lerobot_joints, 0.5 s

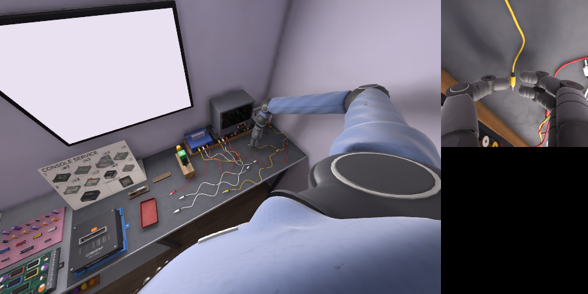R joints 59 69 -90 87 -55 -6 -39, 650 -613 26, 6 8 -100, -81 58 0, 16, tips 0 -20 159, 15 19 160, -15 19 160. Torso joints 939. Base. Head -29 52. Camera 122 -47 928, 54 -29 -79, -48 -88 0
{"j1.pos": 59.1, "j2.pos": 68.9, "j3.pos": -90.4, "j4.pos": 87.4, "j5.pos": -55.4, "j6.pos": -6.3, "j7.pos": -39.0, "grip.pos": 11, "thumb_x.pos": 0.0, "thumb_y.pos": -20.0, "thumb_z.pos": 158.7, "index_x.pos": 15.2, "index_y.pos": 18.8, "index_z.pos": 160.3, "middle_x.pos": -15.2, "middle_y.pos": 19.0, "middle_z.pos": 160.2, "t1.pos": 938.9, "forward.pos": 0.0, "left.pos": 0.0, "turn_left.pos": 0.0, "pan.pos": -28.6, "tilt.pos": 51.6}

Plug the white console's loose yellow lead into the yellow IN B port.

{"j1.pos": 58.3, "j2.pos": 67.6, "j3.pos": -90.9, "j4.pos": 85.3, "j5.pos": -54.3, "j6.pos": -5.7, "j7.pos": -42.0, "grip.pos": 11, "thumb_x.pos": 0.0, "thumb_y.pos": -20.0, "thumb_z.pos": 158.7, "index_x.pos": 15.2, "index_y.pos": 18.7, "index_z.pos": 160.4, "middle_x.pos": -15.2, "middle_y.pos": 19.1, "middle_z.pos": 160.1, "t1.pos": 938.9, "forward.pos": 0.0, "left.pos": 0.0, "turn_left.pos": 0.0, "pan.pos": -28.7, "tilt.pos": 51.6}
